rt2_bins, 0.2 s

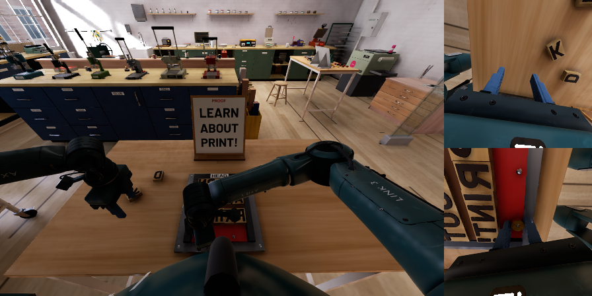R 288 51 33, 0 0 -100, -96 -26 0, 30. L 351 294 108, 0 0 -100, 100 2 0, 55. Base. Head 0 40. Camera 114 0 533, 77 0 -64, 0 -100 0

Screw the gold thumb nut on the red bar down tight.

0 128 128 128 128 128 143 212 128 128 128 128 128 128 127 128 128 128 128 128
